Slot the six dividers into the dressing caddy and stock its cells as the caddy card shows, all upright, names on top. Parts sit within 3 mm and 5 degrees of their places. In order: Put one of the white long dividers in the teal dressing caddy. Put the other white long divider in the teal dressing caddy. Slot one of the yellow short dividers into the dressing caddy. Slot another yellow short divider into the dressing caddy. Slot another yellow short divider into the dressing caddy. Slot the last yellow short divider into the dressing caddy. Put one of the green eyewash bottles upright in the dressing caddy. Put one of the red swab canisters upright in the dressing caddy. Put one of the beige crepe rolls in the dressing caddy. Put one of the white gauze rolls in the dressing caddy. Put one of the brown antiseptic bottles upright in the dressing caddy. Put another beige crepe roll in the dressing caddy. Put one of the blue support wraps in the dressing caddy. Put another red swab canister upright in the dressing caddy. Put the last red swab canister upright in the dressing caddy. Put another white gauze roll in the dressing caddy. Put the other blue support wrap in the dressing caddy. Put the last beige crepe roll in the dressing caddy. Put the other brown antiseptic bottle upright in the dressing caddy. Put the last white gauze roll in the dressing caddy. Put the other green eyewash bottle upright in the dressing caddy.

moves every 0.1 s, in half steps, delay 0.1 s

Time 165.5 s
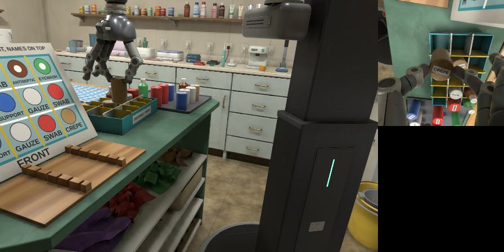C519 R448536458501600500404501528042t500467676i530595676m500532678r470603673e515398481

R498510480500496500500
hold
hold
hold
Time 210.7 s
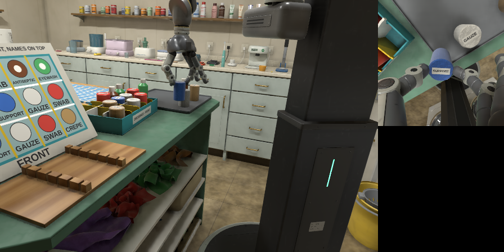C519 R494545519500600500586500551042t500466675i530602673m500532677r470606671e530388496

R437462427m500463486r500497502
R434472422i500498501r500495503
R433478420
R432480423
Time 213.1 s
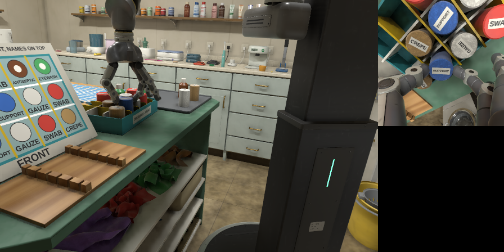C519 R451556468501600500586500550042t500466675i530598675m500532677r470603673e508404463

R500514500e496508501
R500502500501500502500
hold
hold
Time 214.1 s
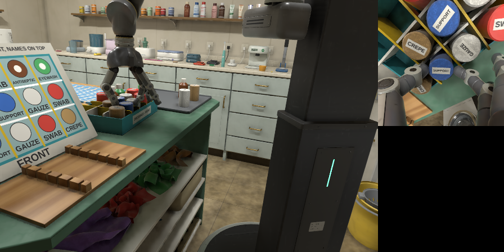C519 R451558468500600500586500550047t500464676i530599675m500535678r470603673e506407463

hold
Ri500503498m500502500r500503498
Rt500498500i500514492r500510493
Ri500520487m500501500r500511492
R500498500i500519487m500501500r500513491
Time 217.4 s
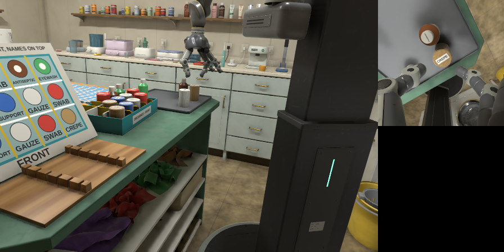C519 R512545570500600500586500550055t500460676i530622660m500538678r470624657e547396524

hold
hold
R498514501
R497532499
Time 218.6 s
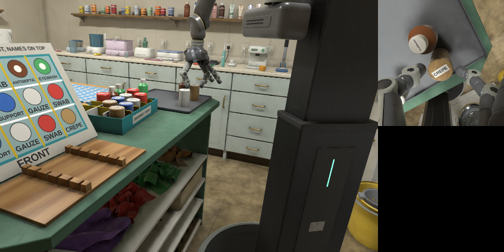C519 R513559571500600500586500550055t500460676i530622660m500538678r470624657e544405530

hold
Rt500504500i500503497m500495500
hold
Rt500504500m500495500
Rt500504500m500495500
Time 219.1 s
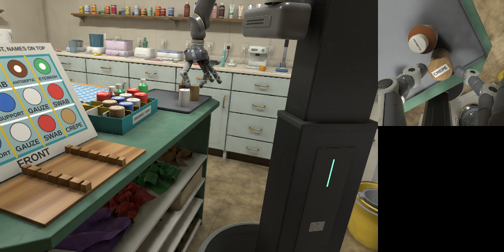C519 R513559571500600500586500550048t500462676i530621660m500534678r470624657e544405529

Rt500504500m500495500
Rt500504499i500503497m500493498
Rt500515496i500500499m500476492r500494505
Rt500525492i500497503m500462484r500493506
Rt500528490i500494505m500460482r500493506
Rt500528490i500494505m500460483r500492506
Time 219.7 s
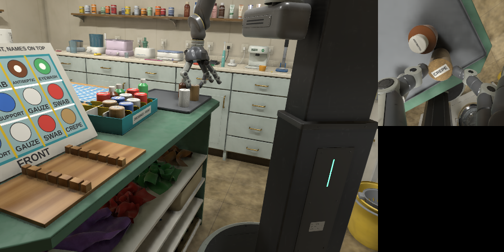C519 R513559571500600500586500550042t500465675i530618663m500530677r470621660e544405529

R500488500t500527491i500493505m500462484r500492506
R500470500t500526492i500494504r500492506
R497452495t500525492i500496503m500463485r500492505
R491440487i500495503r500492505
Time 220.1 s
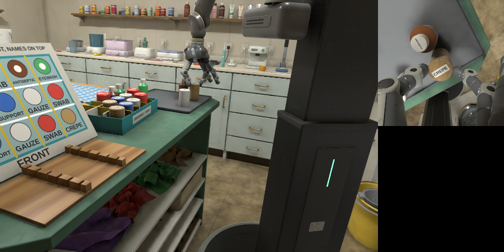C519 R513555571500600500586500550041t500466675i530610669m500530677r470612667e545403528

R477436474r500492505
R463438457i500498501m500464486r500492504
R451450439t500524492i500497501r500494503
R441466432i500496502
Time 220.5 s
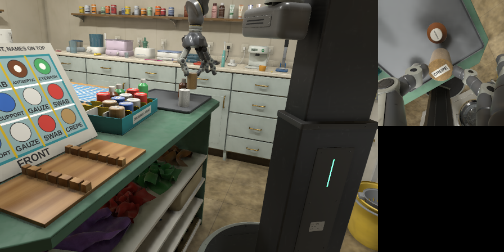C519 R508542565499600500587500550041t500466675i530606672m500530677r470603673e545393520

R437480427r500496502
R436490425i500495503r500496502
R436496425
R438498424
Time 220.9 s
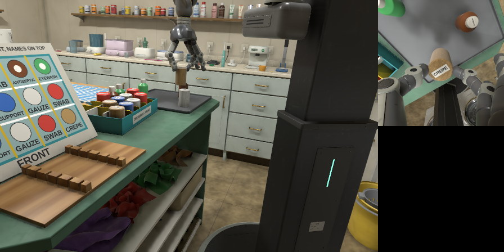C519 R494536549500600500587500550041t500466675i530602673m500530677r470597675e538389508

R436496425e471502464
R436496425
R436498425
R438500424
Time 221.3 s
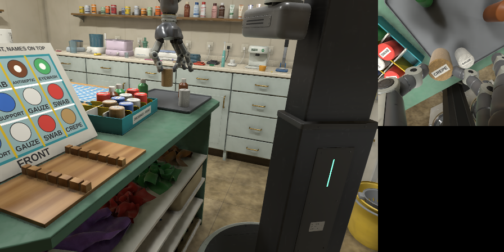C519 R480536532500600500587500550041t500466675i530599675m500530677r470596676e531389499

R442502430
R450502442
R462506456
R473512468
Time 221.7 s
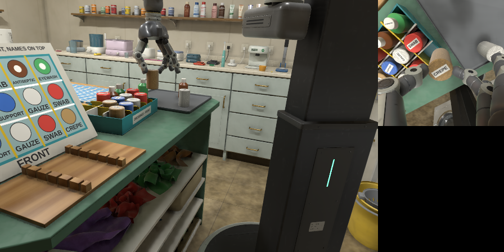C519 R466536517500600500586500550041t500466675i530599675m500530677r470596676e524391491

R484510480
R494504492
hold
hold
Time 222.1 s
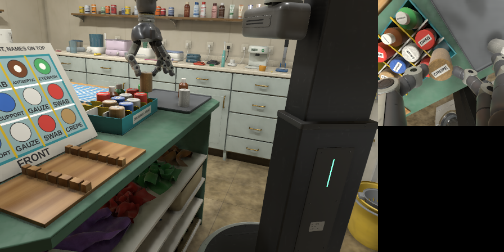C519 R462538512500600500586500550041t500466675i530599675m500530677r470596676e521393488

hold
R501514502
R503530501
R501546502
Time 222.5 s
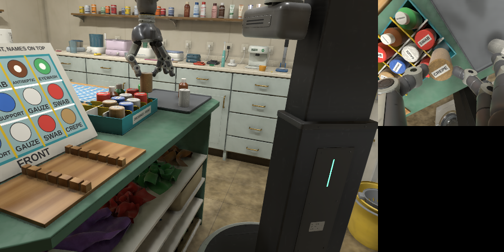C519 R463539512500600500586500550041t500466675i530599675m500530677r470596676e521394489

R498556501
R502558499
R503554501
R501542502
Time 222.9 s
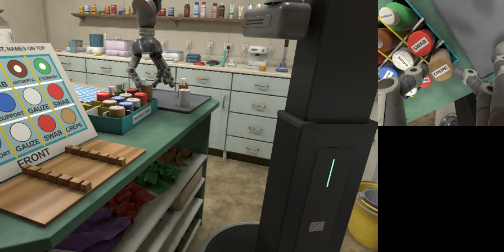C519 R463551512500600500586500550041t500466675i530599675m500530677r470596676e515401491

R500528500
R502514499
R502504499
hold
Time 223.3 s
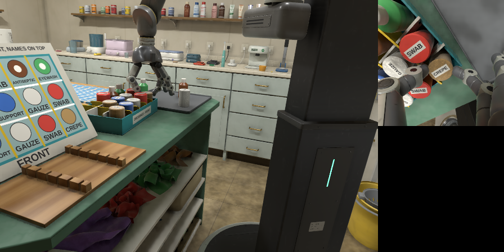C519 R463558512500600500586500550041t500466675i530599675m500530677r470596676e512406492

hold
Rt500512497m500481495
Rt500501500m500499500
Rt500498500m500501500
Rt500497500m500502500
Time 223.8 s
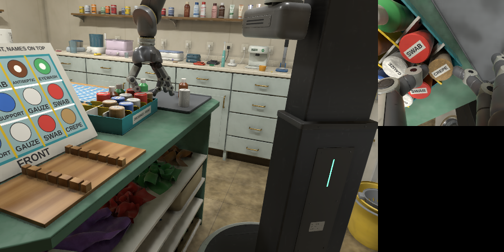C519 R463558512500600500586500550043t500465675i530599675m500531678r470596676e512406492

Rt500496500m500502500
Rt500496500m500503500
hold
Rt500499500i500510494m500503500r500511494
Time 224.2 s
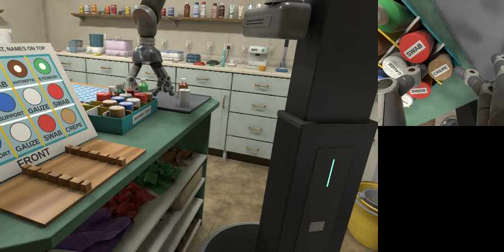C519 R463558512500600500586500550050t500461675i530599675m500535678r470596676e512406492

Rt500499500i500515491m500503500r500517490
Ri500515490r500523486
R500488500i500514490r500517488
R501468502500498500500i500511491r500512490
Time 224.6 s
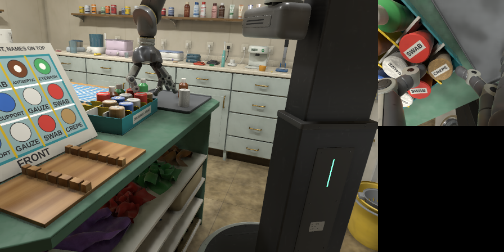C519 R463558512500600500586500550054t500460675i530612667m500538678r470615665e513406492

R507450510500490500500i500510492
R515440526500478500500t500499501r500507494e540460523
R527444549499470498500i500504497r500507494e547464540
R538458573499466498500
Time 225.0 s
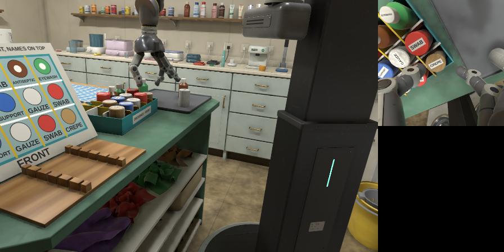C519 R465547516500600500580500560055t500460676i530623658m500538678r470620662e518399493

R545474586499462498500
R550486590500462500500
R550494590498464501500r500502498
R550498590499464498500
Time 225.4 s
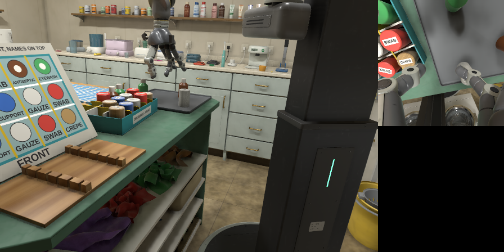C519 R475541535500600500559500581056t500459676i530625657m500538678r470623659e529395505

R548500591500462500500
R548500591500462500500r500503497
R551500591500464500500
R548500591500464500500
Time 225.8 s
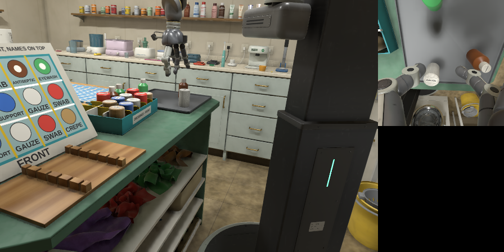C519 R486541555500600500533500594056t500459676i530625657m500538678r470622659e538397518

R546502585500466500500
R541506574500468500500
R535508561500474500500
R523514545500480500500
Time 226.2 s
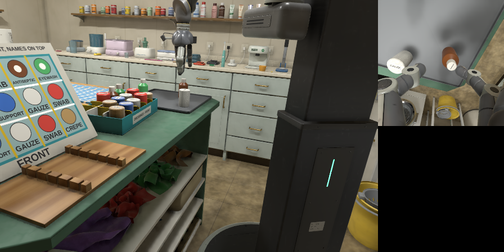C519 R496542573500600500507500600056t500459676i530625657m500538678r470622659e547401529

R514512527502488499500
R505506511
hold
R500498500501500502500
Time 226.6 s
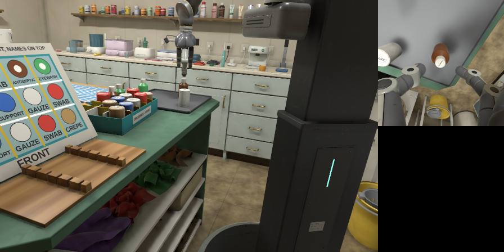C519 R499544578501600500500500600056t500459676i530625657m500538678r470622659e550404533

hold
hold
R502512499t500509500m500492500r500503497
R502524499t500503499m500496499r500502498
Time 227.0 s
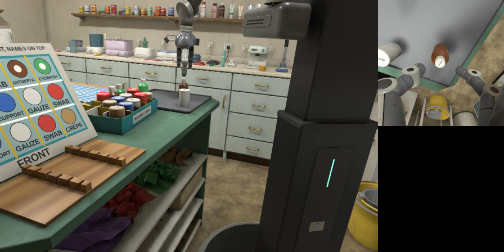C519 R499544579500600500500500600056t500459676i530625657m500538678r470622659e550404533

R500532500t500513497i500497502m500481495r500499500
R500534500t500506500i500500499m500495500r500503497
R502528499t500504500i500501499
R500520500t500502501m500501502
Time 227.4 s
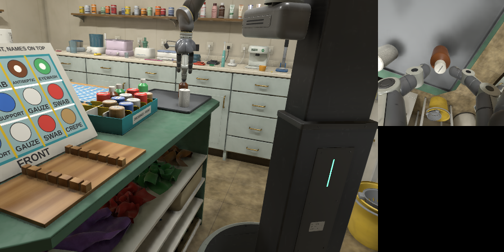C519 R499551578500600500500500600034t500469675i530623658m500526676r470619662e548408534

R500510500t500506499i500499501m500491498r500504496
Rt500516495i500493506m500476491r500499500
Rt500502500i500499501m500497500r500504496
Rt500498501i500502498m500508503r500503497
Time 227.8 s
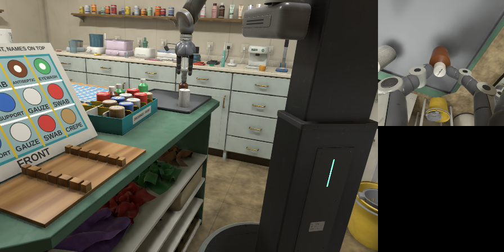C519 R499553578500600500500500600019t500475674i530621660m500517674r470617663e548410535

Rt500496502m500511504r500505496
Rt500501500i500501499m500498500r500507494
Rt500514496i500495504m500477492r500504497
Rt500525490i500493506m500461481r500498501
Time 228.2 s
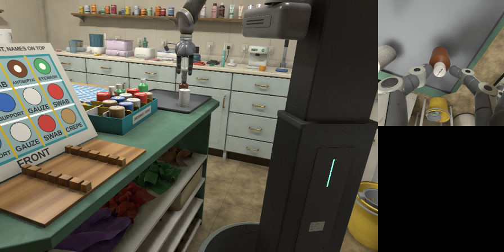C519 R499553578500600500500500600028t500473675i530624657m500524678r470621661e548410535

Rt500500501i500501499m500503502r500503497
R500500500t500508498i500501500m500490497r500502498
Rt500518493i500496503m500474488r500496503
Rt500526488i500492506m500462479r500492506
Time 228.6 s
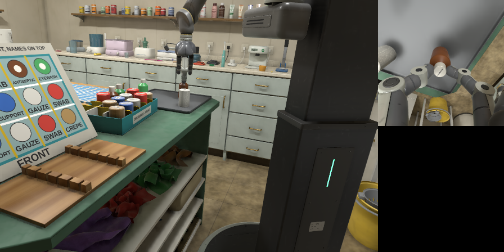C519 R499553578500600500500500600019t500476675i530622659m500518677r470622659e548410535

Ri500492506
R500496500t500527488i500492506m500462479r500492506
R499480498500498500500i500492505r500492505e510490500
R494462492500496500500t500526489i500492505r500492505
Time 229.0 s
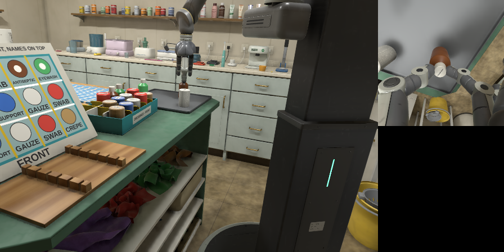C519 R499553578500600500499500600016t500477674i530612667m500517676r470612667e548410535

R482456474500488500500i500492505r500492505
R464458452500480500500i500492505r500492505
R449462433499476498500i500492505r500492505
R443466425499474498500i500493503r500493504
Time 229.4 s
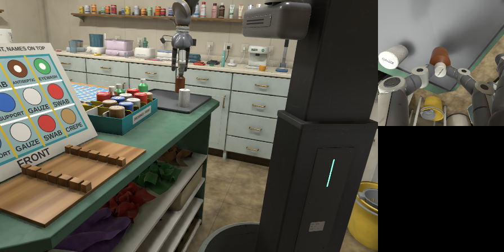C519 R493544571500600500488500599016t500478674i530602673m500517676r470603673e548403531

R442472419500472500500
R439472418500472500500
R439474418499474498500i500497501
R439474418497474499500
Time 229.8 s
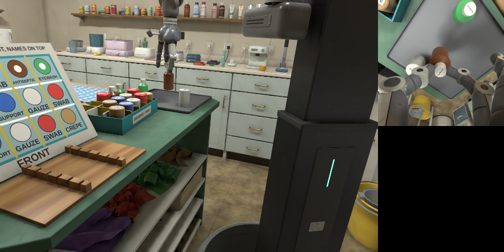C519 R480537553500600500467500594016t500478674i530597675m500517676r470598675e543398523

R440476417498472501500
R439476418500472500500
R439474418500472500500
R439474418500472500500
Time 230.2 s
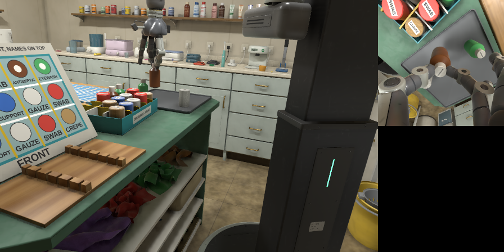C519 R466532534500600500448500585016t500478674i530594676m500517676r470598676e536396515

R439474418500472500500
R440476417500472500500
R439476418498472501500e473508475
R439476418498472501500e471512476
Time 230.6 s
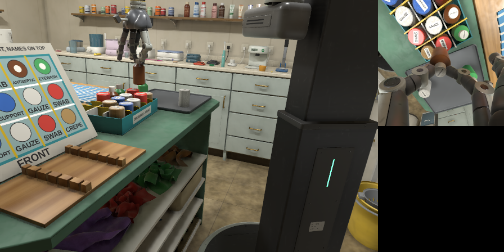C519 R452526516500600500430500572016t500478674i530594676m500517676r470597676e529396507

R440474420500472500500e470512470
R440474417500472500500
R439478416500472500500
R439484418500472500500
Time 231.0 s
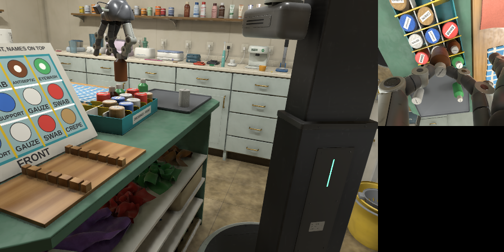C519 R438521497500600500416500555016t500478674i530594676m500517676r470597676e522399501

R440498420500472500500
R442514423499474503500
R456536440499478503500
R473550461500480500500
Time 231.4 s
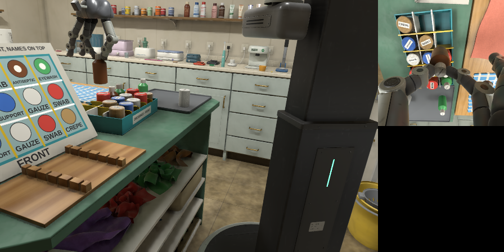C519 R425522480500600500407500536016t500478674i530594676m500517676r470597676e513406492

R485550481500484500500
R494540495499488503500
R501522497
hold
